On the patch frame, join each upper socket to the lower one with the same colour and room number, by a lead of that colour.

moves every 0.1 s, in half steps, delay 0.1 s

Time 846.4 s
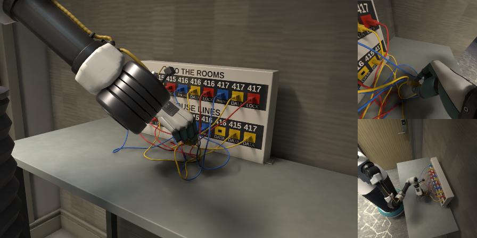C515 R511568449533588534571500430003t514534625i516558626m507545563r490543556l478542551e482522371

hold
hold
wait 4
R496474498505506493500
R497450500510510490500
R505440512513510487500t501512497
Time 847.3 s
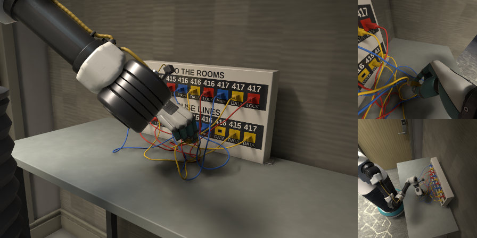C515 R511565448536587535569500428003t513534625i516558626m507545563r490543556l478542551e482522371

R517450530513506487500
R530468548508498491500
R540484563503488495500
R546496574502484499500
R552504579500484500500t501514496i502487496
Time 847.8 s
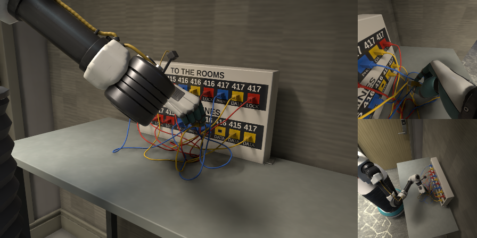C515 R518556459542581541570500429003t513534625i516558626m507545563r490543556l478542551e484520377

R555506579501486502500t502516495i503485495
R554508572503488500500t504518494i503483494
R542514548504490502500t505520493i503480492
R528524524t505522492i503479491
R518534503503498500500i504478491
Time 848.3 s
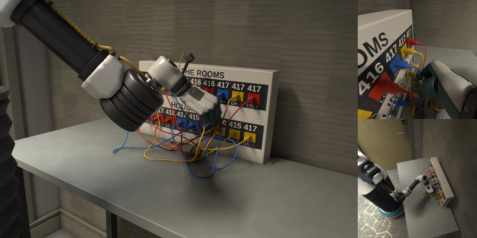C515 R531559475535581546577502437002t512534625i516558626m507545563r490543556l478542551e478527390

R512540495t505516495i503484494
R506536495t504511497i501489497
R500530497t504512497i500488496
R499520498t503515495i501486495
R499512498t503518494i502483493
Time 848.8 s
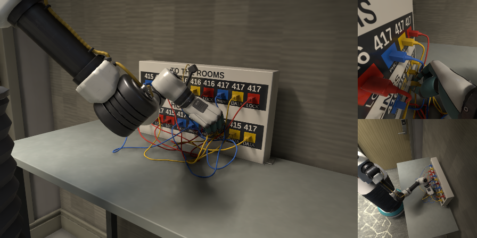C515 R533568475535580548578503437003t514533625i517558626m507545563r490543556l478542551e475530391

Rt503520493i503481493
Rt503522492i503480492
Rt503524491i503478491
hold
hold
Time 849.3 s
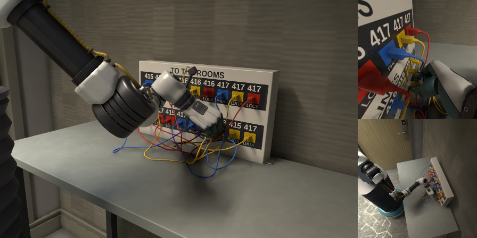C515 R533569475536580548578503437002t514534625i520557626m507545563r490543556l478542551e475531390

Ri496480491
hold
hold
hold
hold
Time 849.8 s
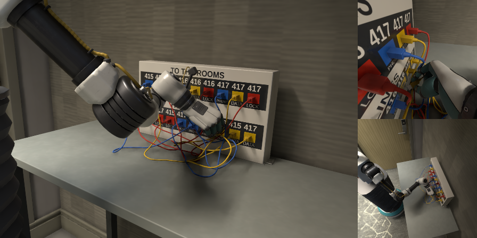C515 R533569475535581548577503437000t507538623i526554626m507545563r490543556l478542551e475531390

hold
R497498500
R497498497t509515496i493486494
R496498495t509512497i492489495
Rt509511498i494489496
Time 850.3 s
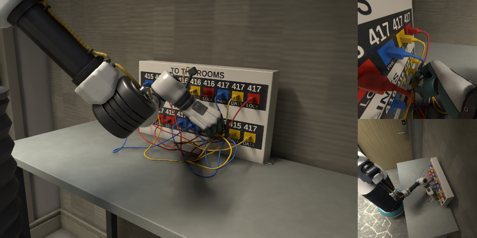C515 R533569474535581548577503437000t507537623i522556626m507545563r490543556l478542551e475531390

Rt509512497i498488495
Rt507511497i501489496
Rt505508498i500492497m500500501r500499501
Ri501492498m500499503r500499502l501499502
Rm500499504r500499503
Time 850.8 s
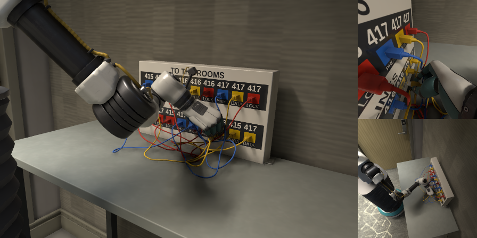C515 R533569474536581547577503437003t512533625i516558626m507545563r490543556l478542551e475531390

Rr500499503l501499503
hold
hold
hold
R497498505500504497500
R495498509501508494500t502510498i501490497m500500501
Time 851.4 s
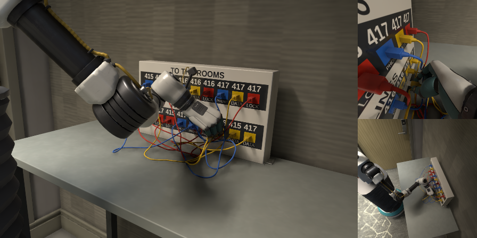C515 R533569474536581547577503437003t513534625i516559627m507544567r490542560l479541554e475531390

R495498512499510493500t502511498i501489497m499500500
R496496511499510493500t502511497m500500499r500500499l500500499
R496498508
R495498504500504497500t503512497
hold
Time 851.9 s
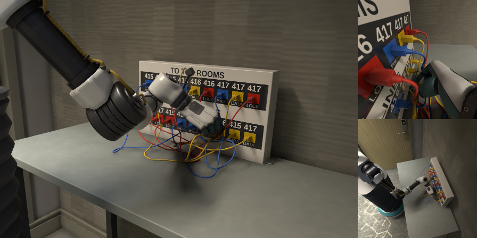C515 R532569476542579544573499432002t513534625i516559627m506544566r490542559l479541554e469535396

hold
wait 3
R500496500
hold
hold
hold
